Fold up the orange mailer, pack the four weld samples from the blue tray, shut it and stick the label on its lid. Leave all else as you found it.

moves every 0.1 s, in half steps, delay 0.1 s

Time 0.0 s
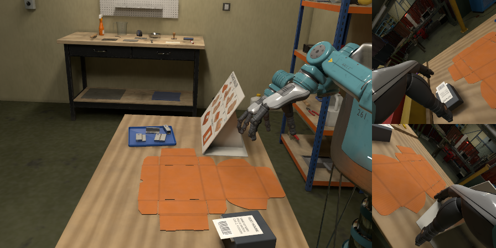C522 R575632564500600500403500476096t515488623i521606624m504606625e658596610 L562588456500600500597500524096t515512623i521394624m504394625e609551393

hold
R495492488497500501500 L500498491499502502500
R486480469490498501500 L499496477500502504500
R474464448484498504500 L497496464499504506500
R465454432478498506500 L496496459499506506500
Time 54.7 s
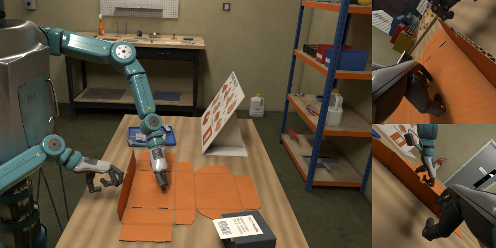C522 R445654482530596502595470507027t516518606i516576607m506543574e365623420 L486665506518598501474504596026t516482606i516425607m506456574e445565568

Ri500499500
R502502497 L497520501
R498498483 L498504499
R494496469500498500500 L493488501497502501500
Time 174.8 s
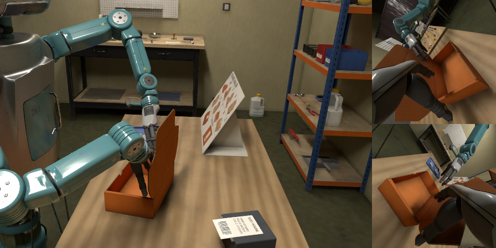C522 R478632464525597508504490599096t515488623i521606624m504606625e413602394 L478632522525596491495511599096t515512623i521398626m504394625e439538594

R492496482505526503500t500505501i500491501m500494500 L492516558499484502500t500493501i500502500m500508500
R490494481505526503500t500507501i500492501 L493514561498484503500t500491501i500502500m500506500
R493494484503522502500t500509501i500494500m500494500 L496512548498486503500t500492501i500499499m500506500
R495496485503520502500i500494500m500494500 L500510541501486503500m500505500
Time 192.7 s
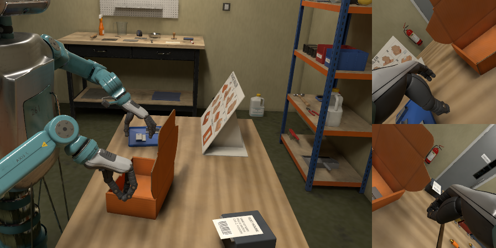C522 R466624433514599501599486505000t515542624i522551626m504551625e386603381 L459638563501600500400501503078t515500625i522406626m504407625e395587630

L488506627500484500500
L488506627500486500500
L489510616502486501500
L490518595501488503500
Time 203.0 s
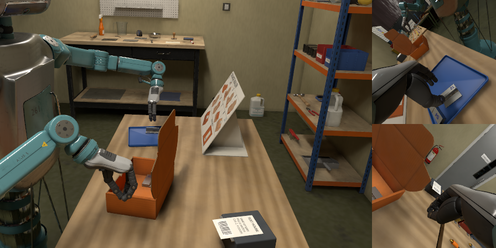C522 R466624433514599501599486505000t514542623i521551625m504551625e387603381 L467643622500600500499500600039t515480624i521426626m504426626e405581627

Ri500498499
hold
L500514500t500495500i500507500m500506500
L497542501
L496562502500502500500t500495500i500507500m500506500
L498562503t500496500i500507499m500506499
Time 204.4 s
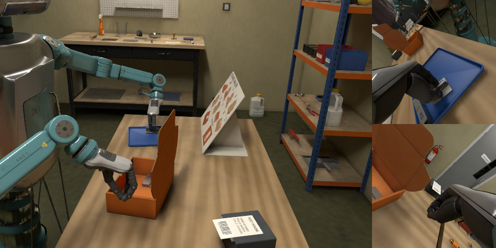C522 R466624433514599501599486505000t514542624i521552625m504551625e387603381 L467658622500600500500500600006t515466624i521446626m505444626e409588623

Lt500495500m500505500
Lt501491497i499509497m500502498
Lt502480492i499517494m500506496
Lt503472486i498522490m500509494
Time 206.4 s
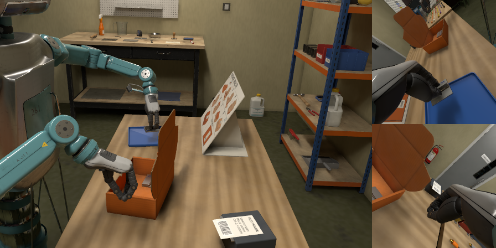C522 R466624433514599501599486505000t514542624i522552625m504551625e387603381 L469643586500600501452499588000t514463624i521450625m504448625e395579632

L509482379498452499500
L509482379498452499500
L509484379498452499500
L509484379498452499500
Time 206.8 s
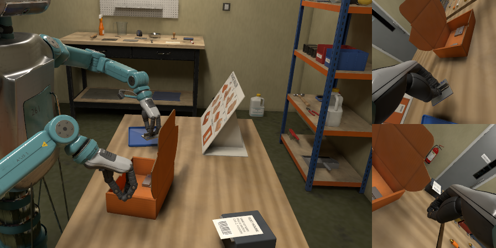C522 R466624433514599501599486505000t514542624i522552625m504551625e387603381 L471640561499600501425499567000t515463624i521450625m504448625e403585627

L510484381498454499500
L511486384498460499500e572560421
L511490384498466499500e573554408
L510496386499474497500e569550399
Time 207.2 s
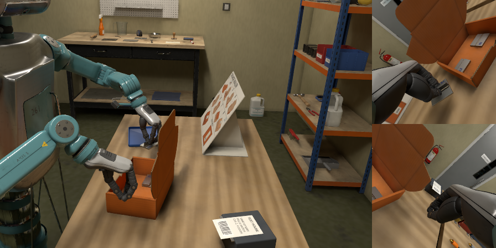C522 R466624433514599501599486504000t514542624i522552625m504551625e387603381 L473637536500600500409500542000t515463624i521450625m504448625e417598611

L508500385501480498500e561542392
L507502387500482500500e554534388
L507500387500482500500e547524384
L508502389500482500500e538518384
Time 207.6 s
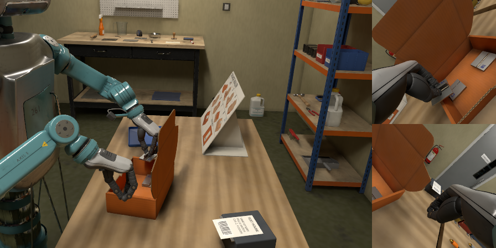C522 R466624433514599501599486504000t514542624i522552625m504551625e387603381 L474637511500600500404500528000t515463624i521450625m504448625e429605587

L507504394500484500500e527510389
L505524418500488500500e509512415
L503546446498492499500e496516447
L500568475
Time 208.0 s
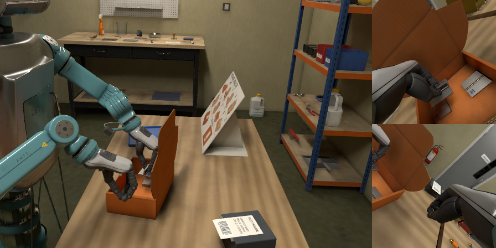C522 R466624433514599501599486504000t514542624i522552625m504551625e387603381 L476642494500600500402500519000t515463624i521450625m504448625e432608568

L499576493
L500564500
L501544503
L501528503
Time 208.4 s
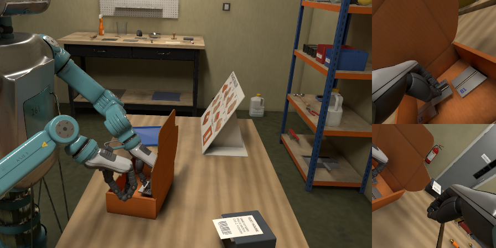C522 R466624433514599501599486505000t514542624i522552625m504551625e387603381 L476656492500600500402500519000t515463624i521450625m504448625e428612567

L499518502
L500508500
L500502500
hold
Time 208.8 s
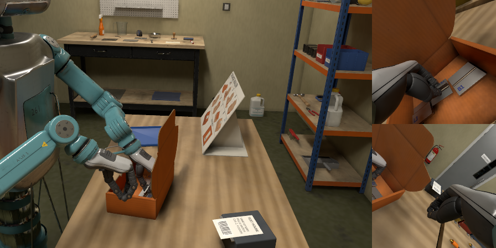C522 R466624433514599501599486505000t514542624i522552625m504551625e387603381 L476658493500600499402500519000t515463624i521450625m504448625e428613567

hold
Lt503484495i499510496m500505498
Lt501500500i500501500m500501500
Lt500501500i500499500m500499500
Lt500501500i499498500m500498500
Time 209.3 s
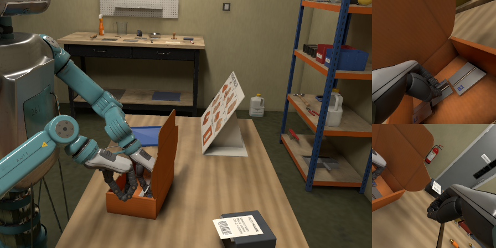C522 R466624433514599501599486505000t514542624i522552625m504551625e387603381 L476658493500600499402500519003t515465625i522448626m504447625e427613567

Lt500501500i500498500m500497500
L500500500t500501499i500493501m500497500
Lt500507499i500485500m500491500
Lt500514499i501477497m500488500
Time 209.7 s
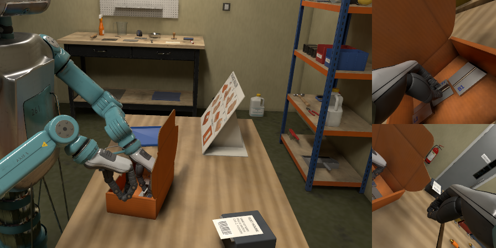C522 R466624433514599501599486505000t514542624i522552625m504551625e387603381 L476658493500600499402500519010t515468624i521445627m504443625e427613567

Li500482498m500487500
Lt500506500i500490499m500491500
Lt500500501i500498501
Li500501501
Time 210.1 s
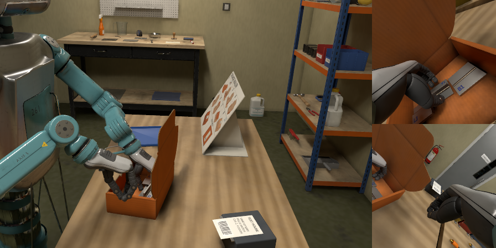C522 R466624433514599501599486505000t514542624i522552625m504551625e387603381 L476658493500600499402500519035t515479624i521428625m504430625e427613567

L500498500m500498500
L497498501t500499500m500498500
L495494501m500498500
L495488501
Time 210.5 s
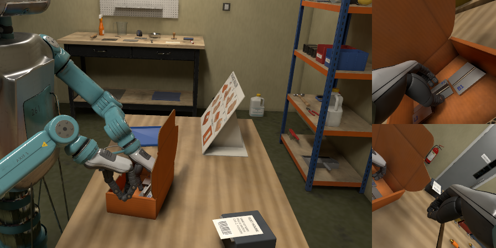C522 R466624433514599501599486505000t514542624i522552625m504551625e387603381 L475658493500600499402500519034t515478625i521429626m504428625e427613568

L493474501
L490456501
L485438505m500501500e517480507
L481422510e523476508
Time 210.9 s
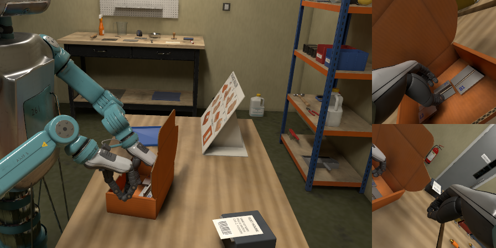C522 R466624433514599501599486505000t514542624i522552625m504551625e387603381 L473649493500600499402500519034t515478625i521429626m504428625e429611569

L487428532502498501500e516478525
L495452569502496501500
L504476601502494501500
L508490620500494500500
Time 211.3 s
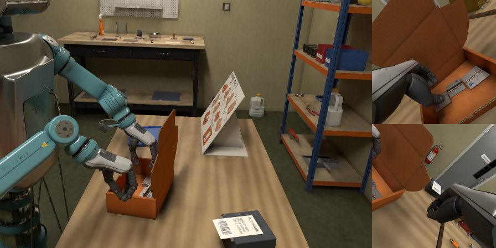C522 R466624433514599501599486505000t514542624i522552625m504551625e387603381 L472638506500600500401500516034t515478625i521429626m504429625e430608580

L510496628500494500500e465482611
L512498629500492500500e458474610
L512498629502490501500e451468603
L512498629502490501500e446464596
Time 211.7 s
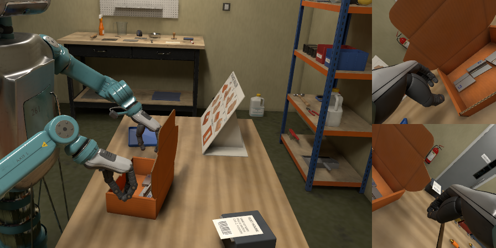C522 R466624433514599501599486505000t514542624i522552625m504551625e387603381 L474637534501600500401501511034t515478625i521429626m504429625e421603603

L512500629500488500500e442460589
L512502629500486500500e440456581
L512502629500484500500
L512502629500482500500
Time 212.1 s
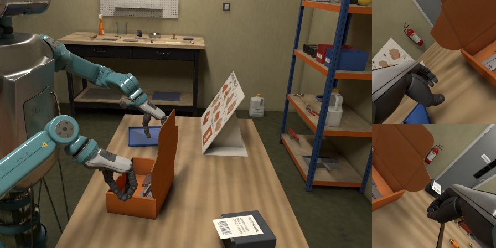C522 R466624433514599501599486505000t514542624i522552625m504551625e387603381 L477637561501600500400501501034t515478625i521429626m504429625e408594621

L512502629500480500500
L512502629500482500500
L511502630502482501500
L511502630502482501500
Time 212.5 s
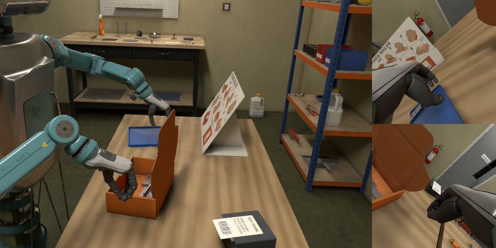C522 R466624433514599501599486505000t514542624i522552625m504551625e387603381 L479638588500600500401500487034t515478625i521429626m504429625e396583630

L510502628500482500500
L510502628500482500500
L512506617500484500500
L510514600500486500500
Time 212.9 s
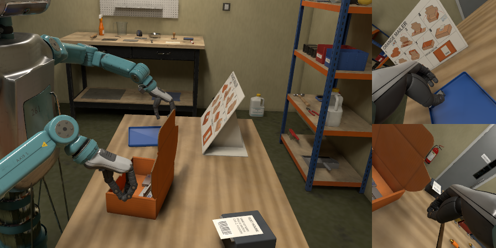C522 R466624433514599501599486505000t514542624i522552625m504551625e387603381 L482638615500600499403500475034t515478625i521429626m504429625e390576634

L505522567500490500500
L503528531
L501524507
L501514498
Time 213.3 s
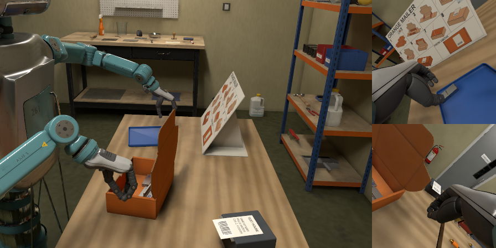C522 R466624433514599501599486505000t514542624i522552625m504551625e387603381 L482643624500600499404500471034t515478625i521429626m504429625e390577634

hold
L498500499
hold
hold
